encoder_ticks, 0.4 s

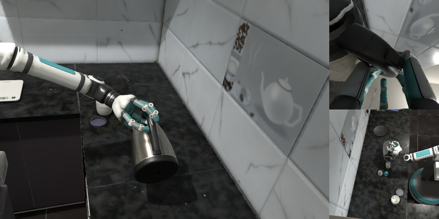R joints 82 6 112 83 -49 -24, -48 -629 283, -66 -71 -23, -58 30 76, 38, tips 0 -7 141, 26 -13 145, 15 19 152, -30 39 148, -10 -3 146. Torso joints 537. Camera -779 -377 854, 78 -31 -55, -29 -95 12
2986,2121,3323,2987,1487,1771,38,0,-7,141,26,-13,145,15,19,152,-30,39,148,-10,-3,146,537

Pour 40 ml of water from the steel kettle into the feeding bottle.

2985,2121,3325,2980,1482,1773,35,0,6,131,26,-14,144,12,17,151,-31,39,147,2,0,140,537
